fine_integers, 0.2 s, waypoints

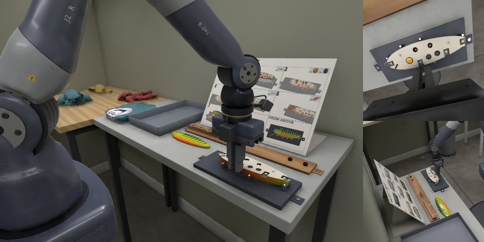R 437 -173 48, 0 0 -100, -1 -100 0, 10. Base. Camera 40 -438 332, 62 71 -33, 74 -67 -6
43671,-17266,4809,-31404,204,-17,999,0,0,0

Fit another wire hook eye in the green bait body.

43695,-17359,4592,-31405,206,-9,743,-1,-1,1
